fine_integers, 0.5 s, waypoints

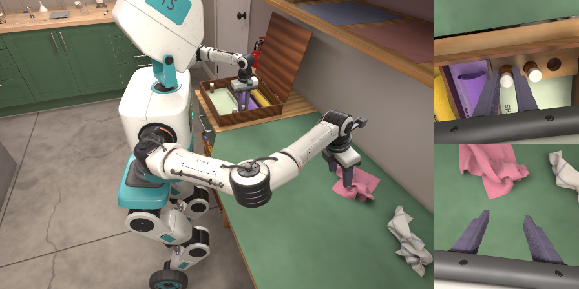R 638 -218 159, 35 11 -93, 28 -96 0, 63. L 384 355 54, 0 0 -100, -96 -28 0, 23. Base. Camera 215 -790 812, 2 75 -66, 100 -4 -1
63758,-21789,15925,-29990,-4288,-5747,6290,38425,35512,5419,-25123,18840,1,2286,0,0,0

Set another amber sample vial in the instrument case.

63774,-21787,15915,-29990,-4287,-5748,6290,38410,35529,4477,-25119,18840,-12,3386,-8,1,-1
